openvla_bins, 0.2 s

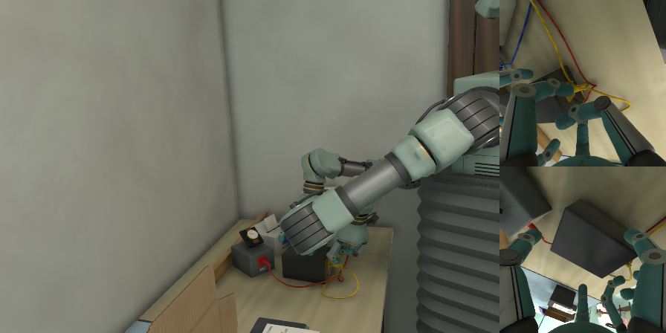R 162 226 1254, -14 99 6, 89 15 -44, 133, tips 0 -75 146, 65 38 146, -64 37 147. L 264 264 1210, -10 85 52, 90 30 -31, 34, tips 0 -29 102, 20 -12 132, -20 -12 132. Base. Camera 625, -8 -97 -24

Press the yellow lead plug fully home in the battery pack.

129 143 132 128 128 128 240 128 128 128 128 128 128 128 128 128 128 138 133 128 128 128 60 128 128 128 128 128 128 128 128 128 128 128 128
